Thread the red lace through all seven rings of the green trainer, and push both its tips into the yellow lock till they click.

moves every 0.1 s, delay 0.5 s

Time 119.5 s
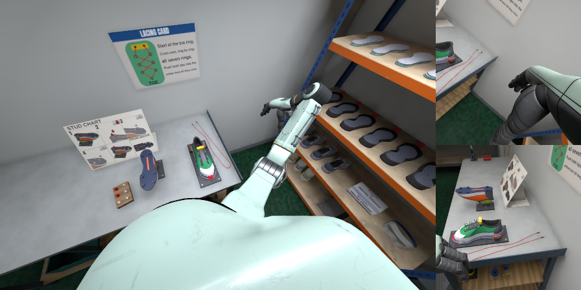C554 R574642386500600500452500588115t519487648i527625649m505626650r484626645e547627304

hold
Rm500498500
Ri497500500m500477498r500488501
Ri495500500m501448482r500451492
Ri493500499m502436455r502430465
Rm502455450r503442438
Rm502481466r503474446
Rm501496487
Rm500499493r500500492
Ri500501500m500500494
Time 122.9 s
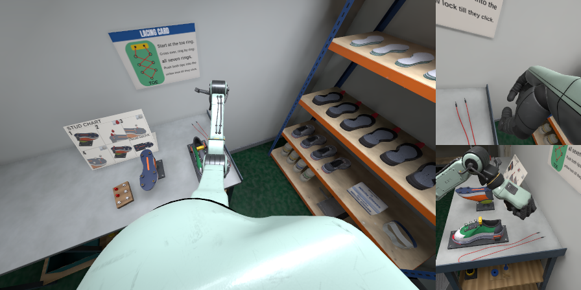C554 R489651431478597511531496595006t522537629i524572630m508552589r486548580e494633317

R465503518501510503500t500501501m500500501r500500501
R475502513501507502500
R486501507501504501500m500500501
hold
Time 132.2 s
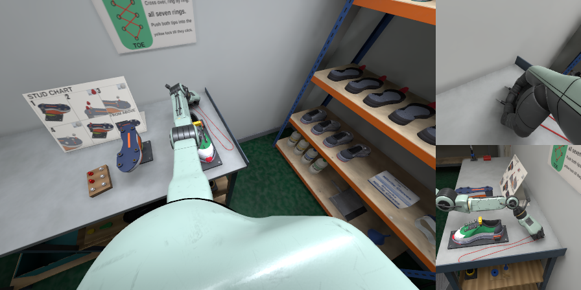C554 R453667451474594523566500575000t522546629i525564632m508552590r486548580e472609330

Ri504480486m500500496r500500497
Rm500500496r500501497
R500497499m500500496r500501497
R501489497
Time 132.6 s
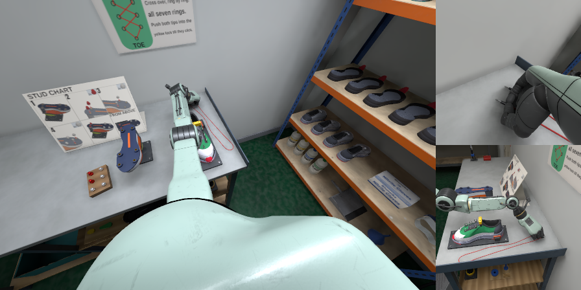C554 R453667451474594523566500575000t522546628i525564631m508552585r487548575e472609330

R501482497t503518489i504481487m500501497r500501497
R502483496t502514492i503485490m500501497r500501497
R501488497t502513493i503486491
Rt502511494i503488492m500501498r500501498
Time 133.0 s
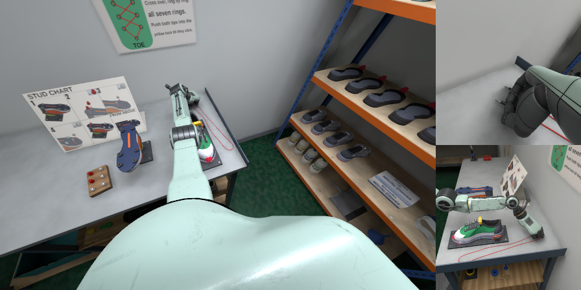C554 R453667451474594522566500575000t522546628i525564631m508552580r486549571e472609329

Rt502510495i502489493m500502499r500502499
Rt502509495i502490493
hold
R500499500
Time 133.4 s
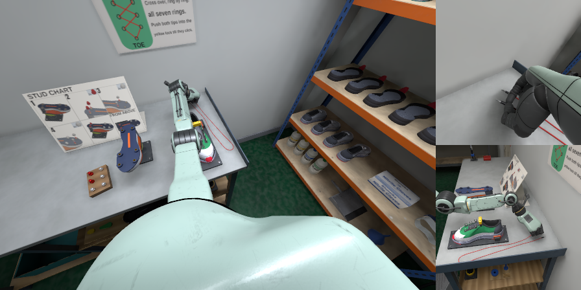C554 R454660449474594523566500575000t522546629i525564631m508553576r486550568e472613328

R500496500e500496500
R500490500e501490500
R500484500e501484500
R500479499e500481500
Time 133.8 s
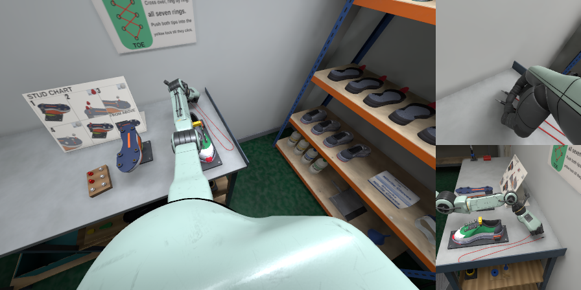C554 R454660449474594523566500575000t522546629i525564631m508555575r486552567e472613328

R500474499e500479500
R500474500e500478500
R500478500e500479501
R500482500e500480500
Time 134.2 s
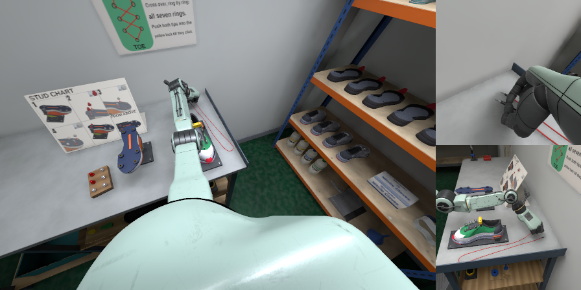C554 R454660449474594523566500575000t522546629i525564631m508555575r486552567e472613328

R500482500e500480500
R500480500e500480500
R500479500e500480500
R500479500e500480500
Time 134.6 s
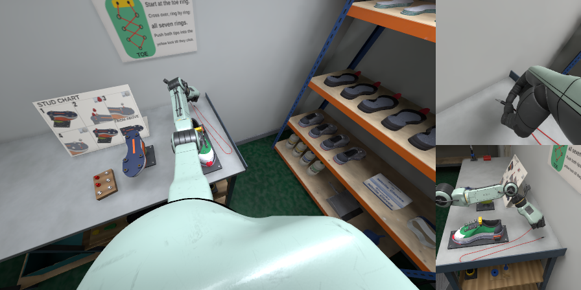C554 R454658449474594523566500575000t522546629i525564631m508555575r486552567e472613328

R500481500e500481500
R500482500e500482500
R500482500e500482500
R500482500e500482500
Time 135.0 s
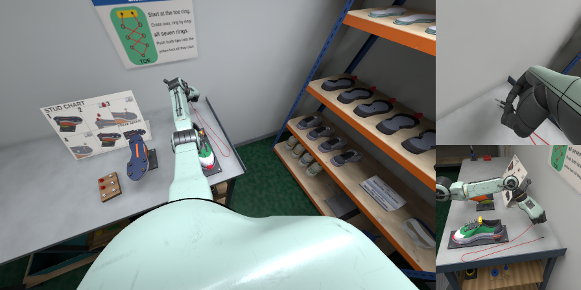C554 R454658449474594523566500575000t522546629i525564631m508555575r486552567e472613328

R500482499e500482500
R500481499e500481500
R500482500e500480500
R500486500e500481500
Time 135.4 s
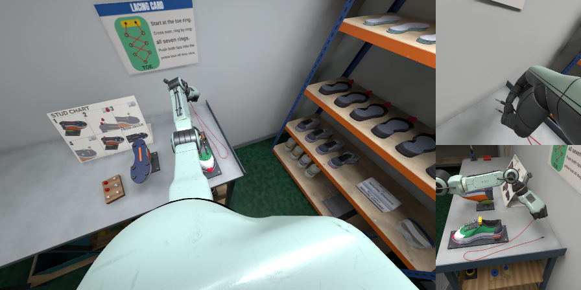C554 R454658449474594523566500575000t522546629i525564631m508555575r486552567e472612328

R500491500e501486500
hold
hold
hold
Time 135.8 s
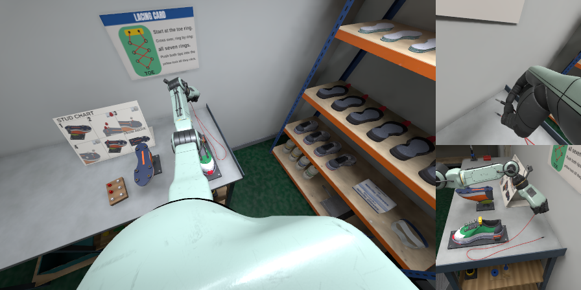C554 R454659449474594523566500575000t522546629i525564631m508555575r486552567e472613328

hold
hold
hold
B497500500
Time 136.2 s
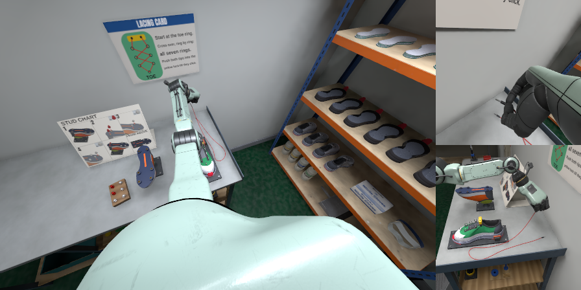C554 R454660449474594522566500575000t522546629i525564631m508555575r486552567e472613328

B486500500
B472500500
B462500500
B460500500
B466500500
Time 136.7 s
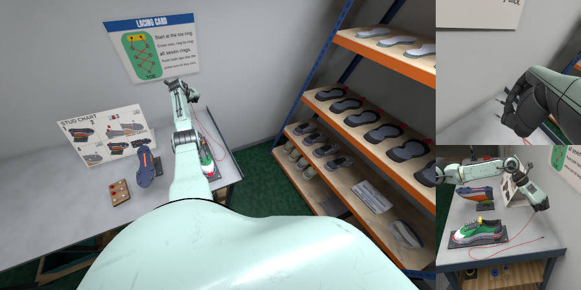C554 R454660449474594522566500575000t522546629i525564631m508555575r486552567e473613327

B479500500
hold
hold
hold
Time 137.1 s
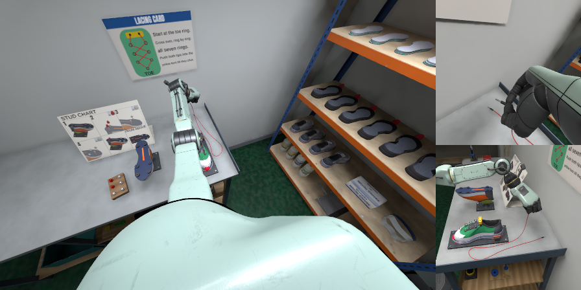C554 R453659450474594523566500575000t522546629i525564631m508555575r486552567e472613329

hold
hold
hold
R499502501
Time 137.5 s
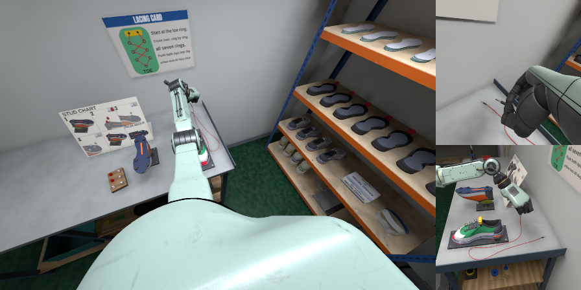C554 R454660449474594523566500575000t522546629i525564631m508555575r486552567e473613327

R500503500
R507501493501498499500
R514500485502495499500
R519502479502493499500t502510495i503488493m500499501
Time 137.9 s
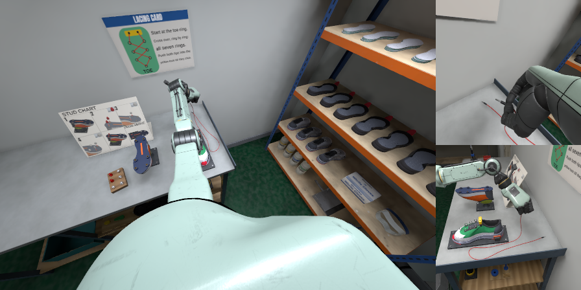C554 R453660450474594523566500575000t522546629i525564631m508555575r486552567e472613328

R521503477503492499500t502513493i503486491
R522504476503492499500t503515492i504485489
R523504473503491498500t503517490i504482487
R526503469503490498500t504519489i505481486
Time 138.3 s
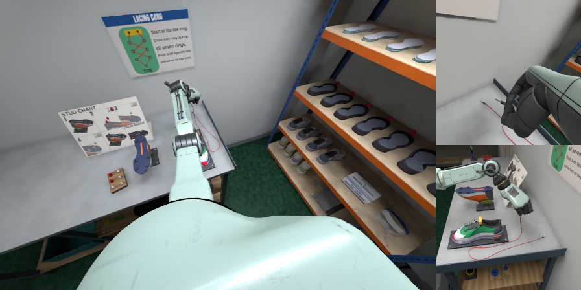C554 R457661446475594523564498577000t522546629i525564631m508555575r486552567e475620324

R528504465504489498500t504520488i505480485
R530505461504488497500
R532506456504487497500
R531506451505485497500
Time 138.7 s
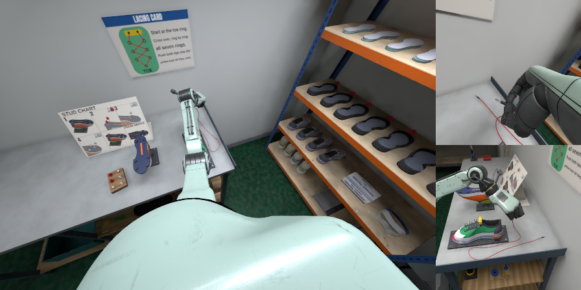C554 R466662435474593525554493584000t522546629i525564631m508554576r486552567e482637312

R530507447505484497500
R529507446505484497500
R526508445505484497500
R523508444505484497500
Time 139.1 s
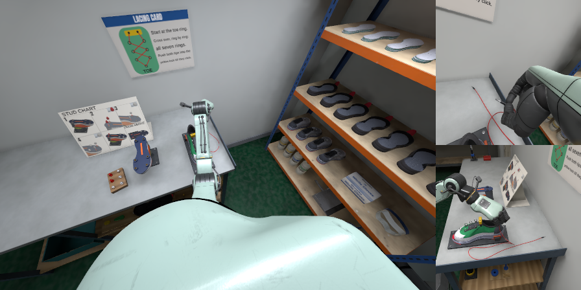C554 R479664418474593526537485591000t522546629i525564631m508554576r486552567e491652296

R520509443505484497500
R508510444506483497500
R492512445506483496500
R477513454505485497500
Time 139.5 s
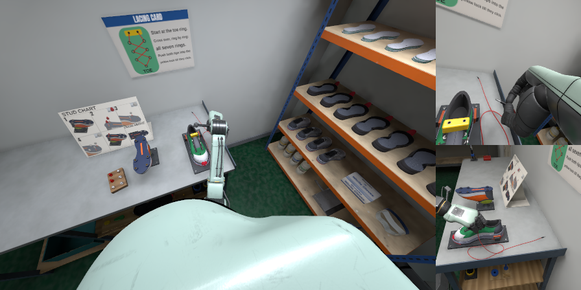C554 R491666395472592528514475596000t522546629i525564631m508554576r486552567e499663274

R465513466503488498500
R465511477502491498500
R474508486501494499500
R486504493
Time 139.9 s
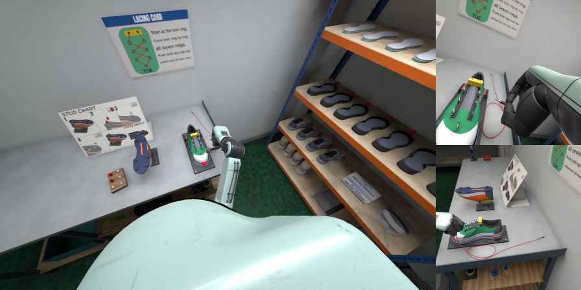C554 R494671370471591530489465593000t522546629i525564631m508554576r486552567e498668251

R495502497500499501500
R499500500t503516491i504483488m500501499
Rt502512494i503487491m500501498r500500499
Rt502509496i502490493
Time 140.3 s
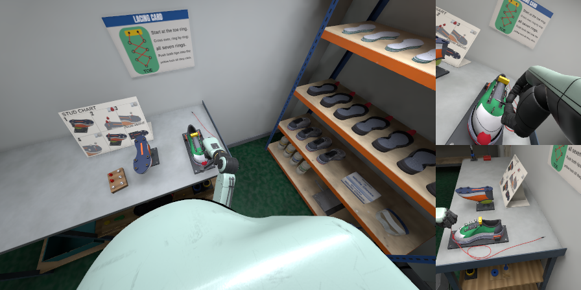C554 R481675359470590530475462589000t522546629i525564631m508554576r486552567e495669238

hold
Rm500500501r500500501
R504503504502498501500t501511494i502490494
R511507511505495504500
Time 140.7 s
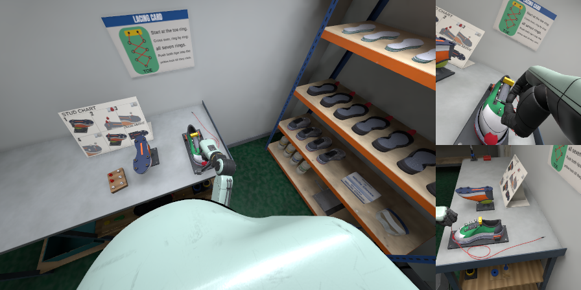C554 R479675358469590530475462589000t522546629i525564631m508555575r486552567e495669237

R517512519507493506500t502512493i502489494
R521517524509491508500t503514492i503487492
R516519522509492507500t503516491i503485491
R505520514507495505500t503518489i504483489
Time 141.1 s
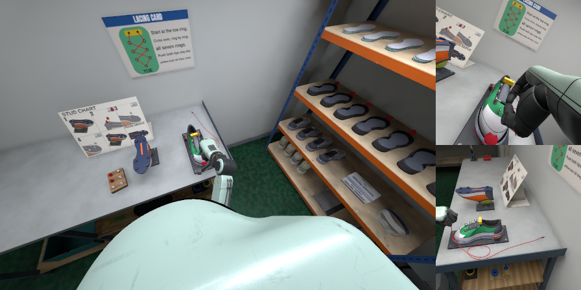C554 R480676359468590531474460588000t522546629i525564631m508555575r486552567e495669238

R496518505504498503500t503521487i504481487
R493513500t504523486i505479486
R494509498500500500500t503521487i504481487
Rt502517490i503484490m500500499r500500499
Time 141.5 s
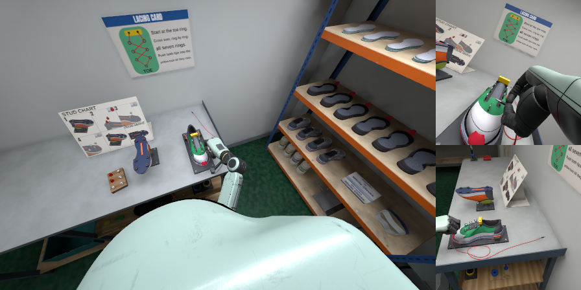C554 R486682368455581537468447579000t522546629i525564631m508555575r486552567e497669246

Rt502513493i503488493
Rt502512493i502489493
Rm500500501
Rr500500501
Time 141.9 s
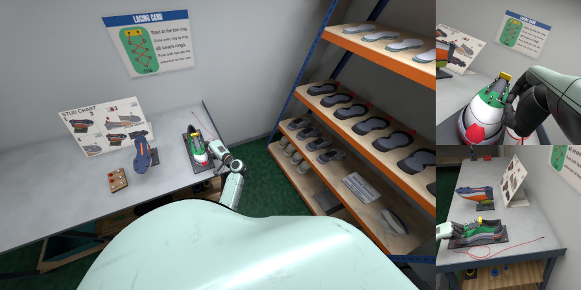C554 R485688369452579539468443576000t522546630i525563631m508555575r486552567e498669246

hold
hold
R499499500502502497500
R499498500503505493500
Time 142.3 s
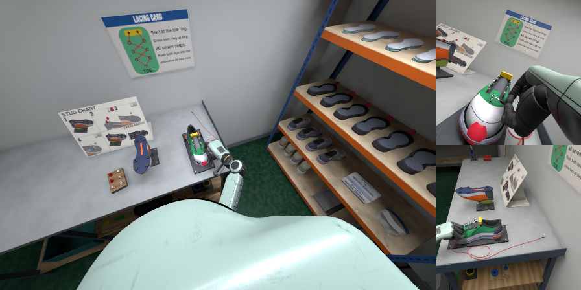C554 R484689369452579538468443576000t522547629i525562631m508555574r486552566e497669246

R498498499504508489500
R498498500505509487500
R498498500506510487500t501513493i502489493
R499497500506510488500t501512493
R499498499504508490500t502514492i503488492
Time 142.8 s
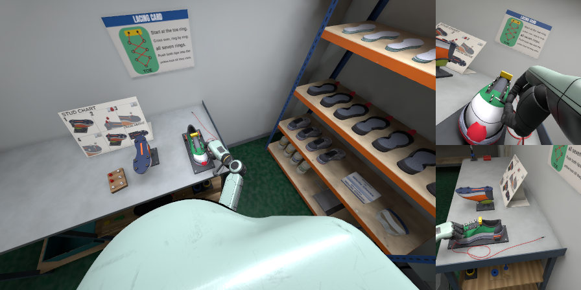C554 R484688369455580541468443576000t522547629i526562631m508555575r486552567e496669243

R499499500503505493500t502513493i503489493
Rt501512494i502490494
R500500500501501499500
hold
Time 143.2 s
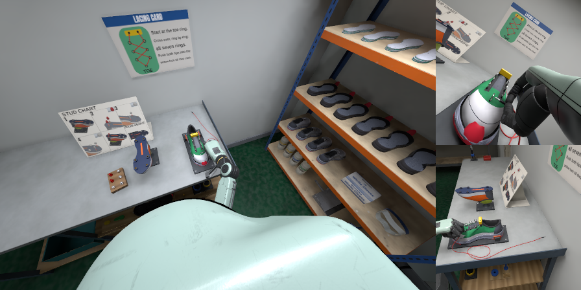C554 R485688370477583551468444576000t522547629i525562631m508555575r486552567e494669235

hold
hold
hold
R500500500500503500500
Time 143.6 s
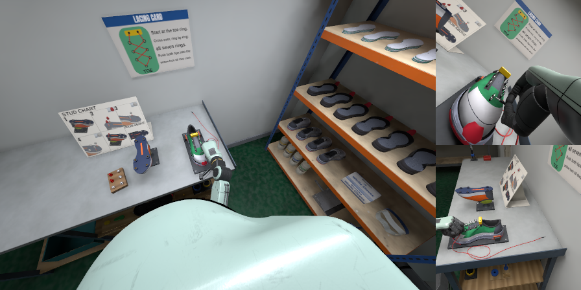C554 R485687370488582555468444576000t522547630i526562631m508555575r486552567e494669233

R499500500501506501500
R498500500501508501500
R499500500501509500500
R499499500501508500500t502512493i500489493
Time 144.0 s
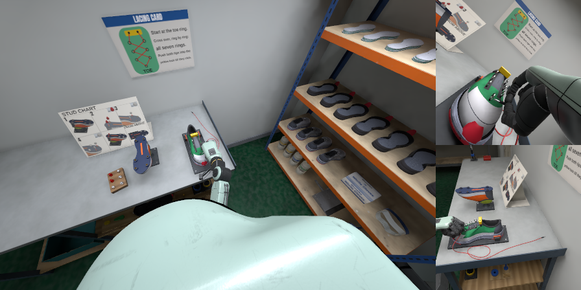C554 R485687370488582556468444576000t522547630i528562631m508555575r486552567e494669232

R499500500501505500500i500490493
R500500500500503500500i501489493
R500500500500501500500t503509495i502492495m500499501
Rt502506497i501495497m500499502r500499502
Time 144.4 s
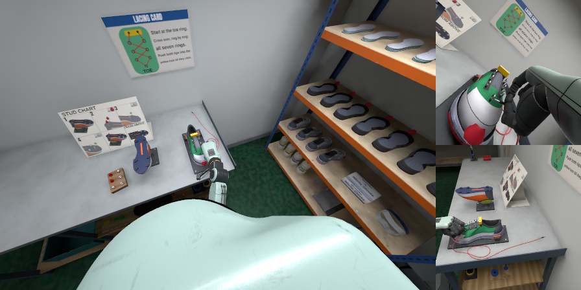C554 R485687370493582557476443578000t522547630i528562631m508555575r486552567e494669229

Rt502505497m500499504r500498504
Rm500499505r500498505
R500500499499497500500
R500500498499495500500m500500503r500499502
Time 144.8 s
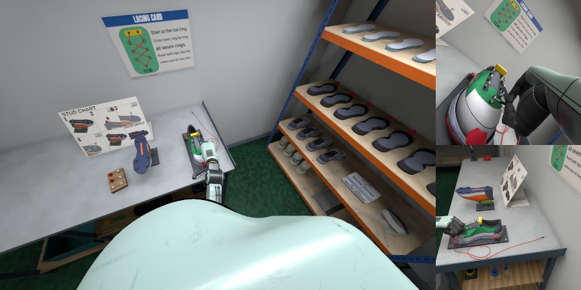C554 R485687370497581558482442580000t521547630i525562631m508555575r486552567e495669228

R499499498
R498500499
R496500498
R495501498
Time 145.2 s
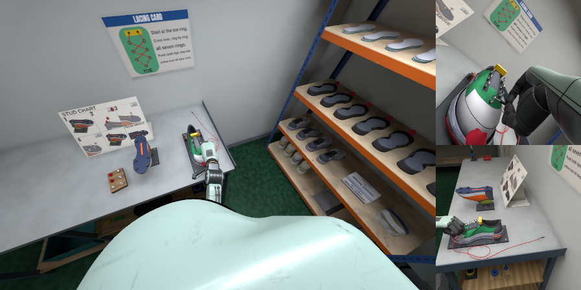C554 R485687370497581558481442579000t521547630i525562631m508553580r487550572e495669229

R495501498
R495501498
R496500498
R497500498
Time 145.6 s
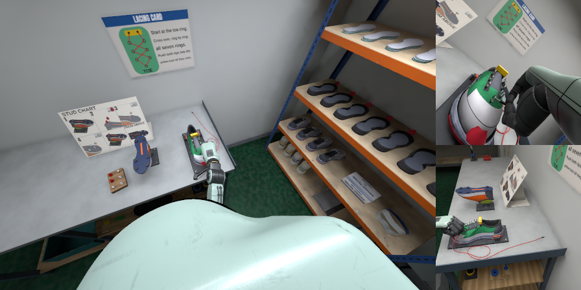C554 R484687369494582558478443579000t521547630i525562631m508553582r487549573e494669228

R497501499
R497501499
R497500499
R497500499
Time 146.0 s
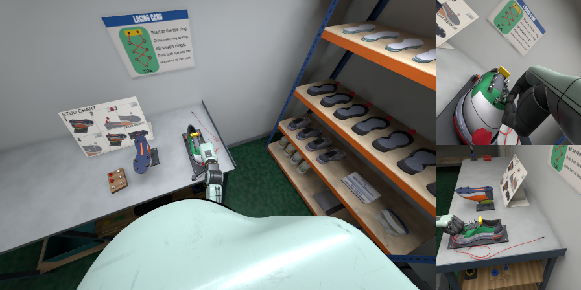C554 R482688368494582558478443579000t521547630i525562631m508553582r487549573e495669227

R496501498
R495501498
R497500498
R499500499
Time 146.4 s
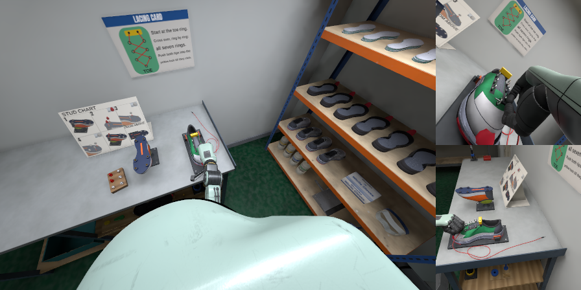C554 R481688368494582558478443579000t521547630i525562631m508553582r487549573e495668227

hold
hold
Ri501495497m500500501r500500501
Rt502504498i501497498m500500502r500500502
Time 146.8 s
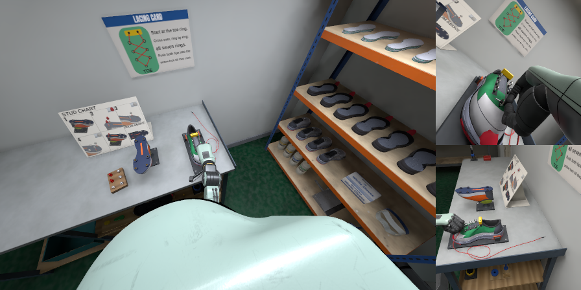C554 R479688367494582558478443579000t521547630i525562631m508553582r487549573e495668226

Rt502499499i500503499m500499504r500499504
Rt501495499i499509499m500500506r500499505
Rt500494499i498510500m500499504r500499505
Rm500500503r500500503
hold
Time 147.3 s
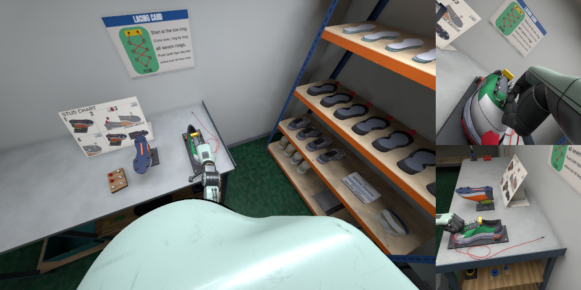C554 R479688367494582558478443579000t521547630i525562631m508553583r487549574e495668226

hold
hold
hold
Ri500499500
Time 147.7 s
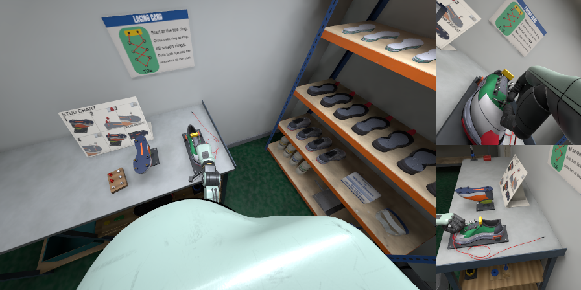C554 R479688367494582558478443579002t522541628i524572630m508552589r487548580e495668226

hold
hold
R500495497500499499500
R500488493501499497500
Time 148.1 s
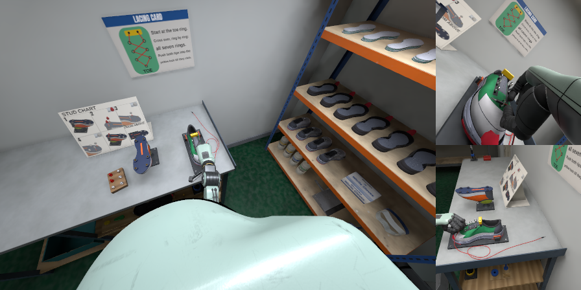C554 R479688367494582558478443579003t522541628i524573631m508552589r487548580e495668226

R500488495502498494500
R500492501503496491500
R499496505503496491500
R499498505502497493500
R500499503501498496500
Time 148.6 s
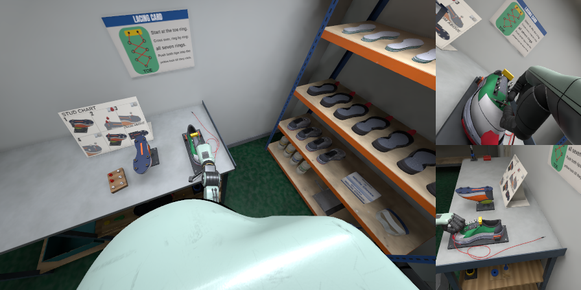C554 R479686366495581558477443579003t522541628i524572631m508552589r487548580e495668224

hold
hold
hold
hold
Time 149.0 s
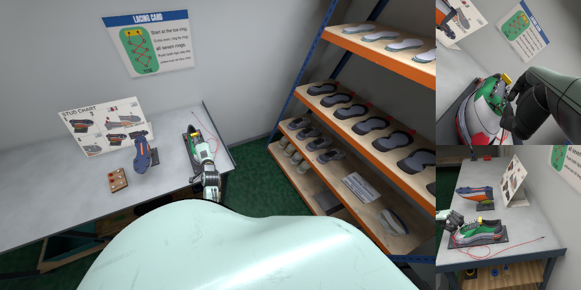C554 R479683367502579561466443575003t522541628i524572631m508552589r487548580e495668226

hold
hold
hold
hold
